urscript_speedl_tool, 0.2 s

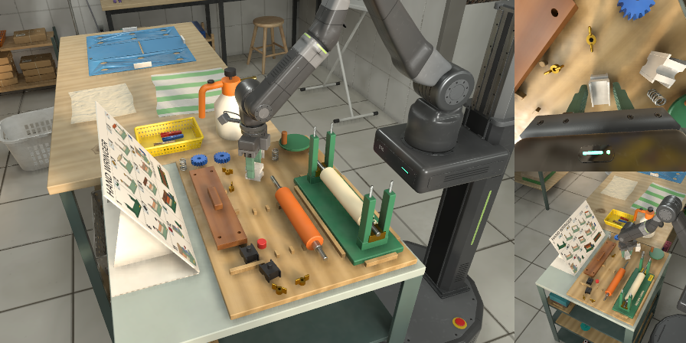R -24 696 1017, 0 100 0, 33 0 95, 46. Base. Camera 741, -1 57 82, 100 2 0

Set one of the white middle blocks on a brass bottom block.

speedl(in_tool([-0.001, 0.001, 0.000, 0.02, 0.00, 0.00]), a=5)
rq_move(149)
set_base([0.000, 0.000, 0.00])
